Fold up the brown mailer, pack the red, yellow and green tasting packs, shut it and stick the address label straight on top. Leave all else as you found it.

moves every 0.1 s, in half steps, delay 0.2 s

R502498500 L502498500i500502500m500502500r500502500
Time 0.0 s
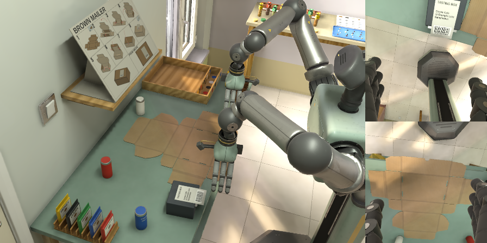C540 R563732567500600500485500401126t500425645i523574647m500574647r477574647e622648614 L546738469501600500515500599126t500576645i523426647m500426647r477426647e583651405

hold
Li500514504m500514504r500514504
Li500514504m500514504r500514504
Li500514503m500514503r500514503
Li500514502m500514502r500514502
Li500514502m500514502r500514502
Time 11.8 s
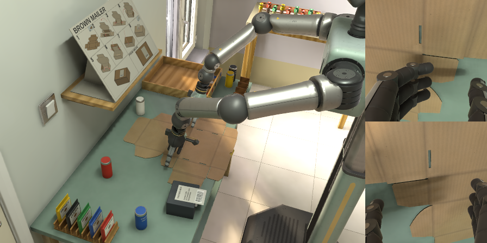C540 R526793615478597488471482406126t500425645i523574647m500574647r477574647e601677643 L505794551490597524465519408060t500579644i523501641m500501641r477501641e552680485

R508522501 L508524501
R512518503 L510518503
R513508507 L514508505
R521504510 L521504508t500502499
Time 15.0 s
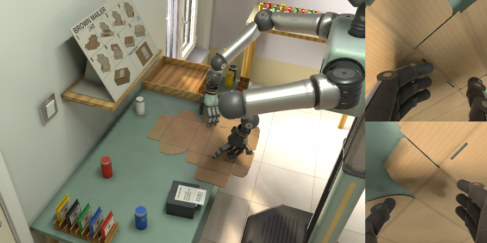C540 R543796619493599489551494414092t500444645i523553647m500553647r477553647e604676649 L571798554475596513410482460056t500575645i523501641m500501641r477501641e552683494

R467500485510442497500t500502500i500497500m500497500r500497500e472524421 L584504488482552520500e528556561
R471500485508450497500t500504500i500499500m500499500r500499500e480526422 L586504487482552520500
R475502487508456499500t500513499i500494500m500494500r500494500e483530426 L584508488482552522500
R483508492506464499500t500502499i500499500m500499500r500499500e491534429 L561534494486538521500
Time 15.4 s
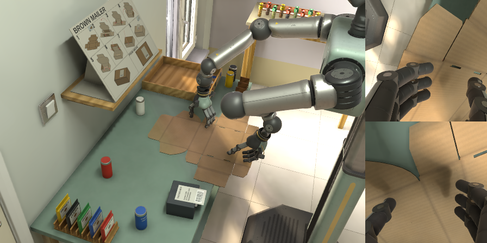C540 R535796615500600495582497443089t500444646i523551647m500551647r477551647e597680635 L589798551465593513406465502056t500575645i523501641m500501641r477501641e556693507

R486516495506472499500t500503500i500498500m500498500r500498500 L540560498492526519500
R492524495504484500500t500497500i500502500m500502500r500502500 L508562501497514514500
R498528496 L481550506501504506500e496508479
R502530500 L463528510e477484468
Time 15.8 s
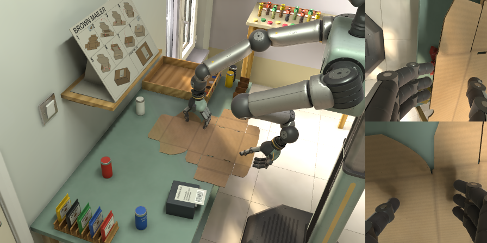C540 R531799614502600499594498465081t500450645i523549647m500549647r477549647e595687619 L601807550456588516417453530056t500575646i523501641m500501641r477501641e568707524

R502526498 L460498514
R508526497t500496500 L471456511498498498500
R510526497t500495500 L485418507498500496500e475466485
Rt500494500 L485400505499500494500e472434517
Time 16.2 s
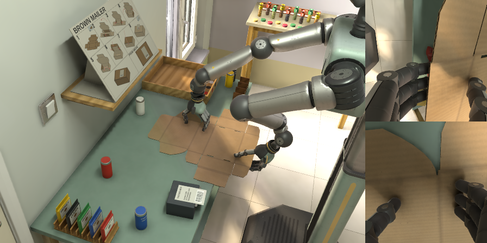C540 R530802614500600500594500466082t500452645i523551646m500551646r477552646e596692613 L593811553454587517418451530057t500575645i523501641m500501641r477501641e566706521

Rt500493500 L477398508i500500499e471396551
Rt500492500i500498500m500498500r500498500 L469404511496498496500m500500499e474370554
Rr500497501 L460404514496498496500i500501499r500500499e478348542
Rt500491501m500497501 L452408515i500502499m500501499r500501499e481356512
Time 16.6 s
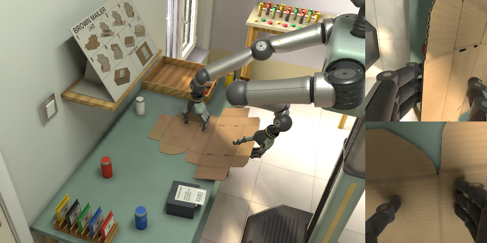C540 R530802614501600500594500466082t500452644i523552646m500552646r477552646e596693611 L590790554457589517416454530057t500575645i523500641m500500641r477501641e561692524

Rt500490501i500497501e507522489 L444412518498500498500i500503498m500502498r500501498e481380474
Rt500489501r500496501 L438422520500500500500i500504498m500503498r500502498e481410454
Rt500489500m500497501 L431430523502500504500m500503499e487430452
Rt500488500i500497501 L421436528503500508500i500504499m500503500r500502500e491440453
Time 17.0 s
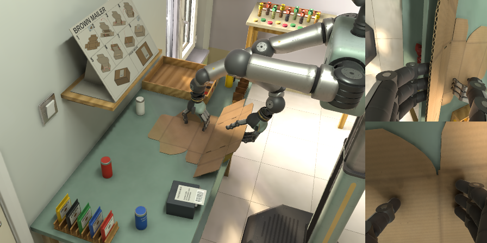C540 R530802614500600500594500466082t500452645i523552646m500552646r477552646e596694610 L579771558459590515416456531057t500575645i523501640m500501640r477501640e556663526

Rt500487500m500496501r500496501 L419446530503500508500i500503500m500502501r500500501e491456449
L413456529503500508500i500501500m500501501e490474443
Rt500486500i500497501r500496501 L410466531503500508500m500499501r500499501
L404476533503500508500i500499500m500498501
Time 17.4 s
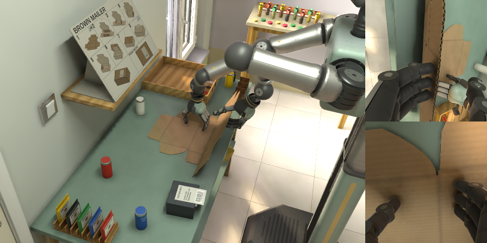C540 R530802614500600500594500466083t500451645i523551647m500551647r477551647e596694611 L563758564454587517418451530055t500575646i523502640m500502641r477502640e553650515

Rt500487499 L404486533503500506500i500498500m500497500
L404496533i500497499m500497499
Rt500501500i500498500m500498500r500498500 L410504531m500500499e497508490
Rt500510500i500497500m500497500r500497500 L444506520i500500499e500500500
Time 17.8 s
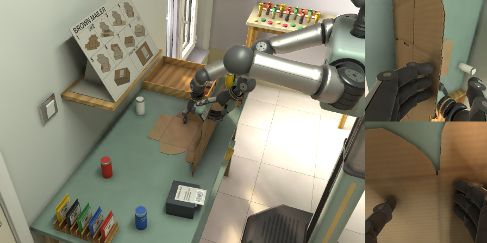C540 R530802614501600500594499466089t500444645i523551647m500551647r477551647e596694611 L543754571449584518421446528057t500575646i523500641m500500641r477501641e552648506

Rt500513500i500496500m500496500r500496500 L481502508i500501501r500501499
Rt500513501 Lm500501500r500502499
Rt500512501 Lr500503498
Rt500511501 Li500501500
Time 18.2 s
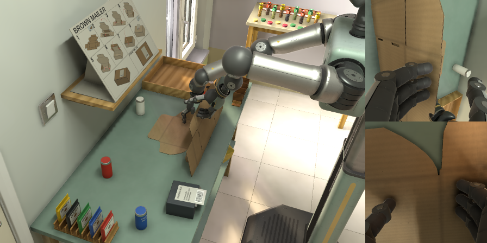C540 R529802614501600500594499466091t500444644i523553646m500553646r477553646e596694611 L533755574449584519421446528057t500575645i523500640m500500641r477500641e552648505

Li500502499
Li500503499
Lr500499501
Rt500512501 L506500499i500503498
L537498488
Rr500493501 L571496477
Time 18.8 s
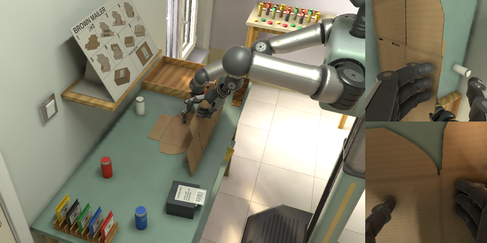C540 R529802614501600500594499466091t500444644i523553646m500553646r477553646e596694611 L533754574449584519421446528057t500575646i523501640m500500641r477502639e552648505

Rt500512501m500493501 L587500471498500498500i500499500
L587508471496500496500i500497502
L587520471497500494500i500495503e503506528
L585528472497500492500i500494504
